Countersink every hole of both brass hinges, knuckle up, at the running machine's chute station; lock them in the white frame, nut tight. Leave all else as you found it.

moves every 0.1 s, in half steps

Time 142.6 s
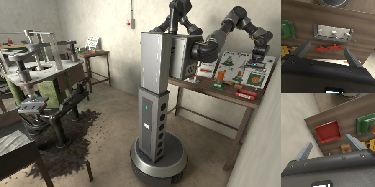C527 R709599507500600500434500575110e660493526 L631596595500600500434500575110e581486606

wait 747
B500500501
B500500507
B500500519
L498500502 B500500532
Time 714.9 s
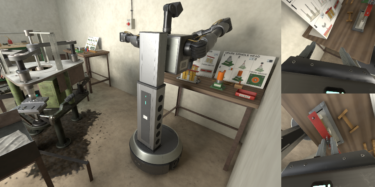C527 R623605598500600500591500541015e666508564 L570587677577563492461536415080e454537675

R500500498500616500500
R500500498500614500500
R500500498500616500500e504506500
R498500498500616500500
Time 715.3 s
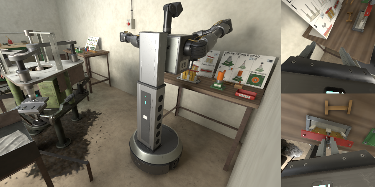C527 R623605598500600500593500463015e667510564 L570587677577563491461536415080e454537675

R498500498500614500500
R498500498500614500500
R498500498500614500500e502506500
R498500498500614500500
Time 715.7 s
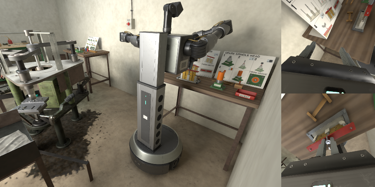C527 R623605597500600500540500408015e668511564 L570587677577563492461536415080e454537675

R498500498500614500500
R498500500500614500500
R498500500500612502500e502504500
R498500500500580502500
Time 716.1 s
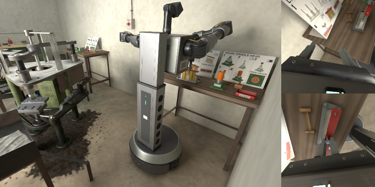C527 R623605597500600500464500407015e668513564 L570587677577563492461536415080e454537675

hold
R498500500500508500500
hold
hold
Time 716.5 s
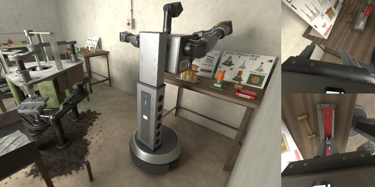C527 R623605597500600500449500414015e668513564 L570587677577563492461536415080e454537675

hold
hold
R498500500500500500537
hold
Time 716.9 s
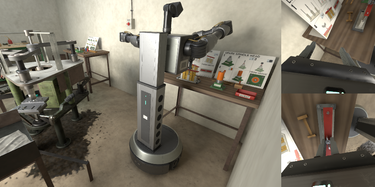C527 R623605597500600500449500414015e668513564 L570587677577563492461536415080e454537675

hold
hold
hold
hold
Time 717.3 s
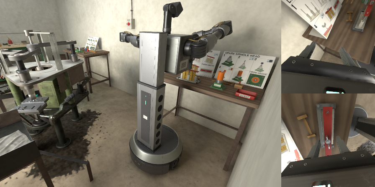C527 R623605597500600500449500414052e668513564 L570587677577563492461536415080e454537675

R500500500500490500500
R500500500500452500500
R500498500500412500500
R500498500500390500500
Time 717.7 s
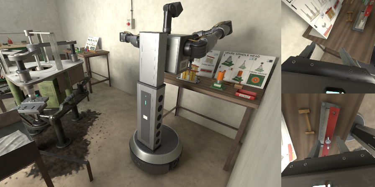C527 R623605597500600500476500403052e668513564 L570587677577563492461536415080e454537675

R500500500500386500500e496490500
R500500498500384500500
R500500498500384500500
R500500498500386500500
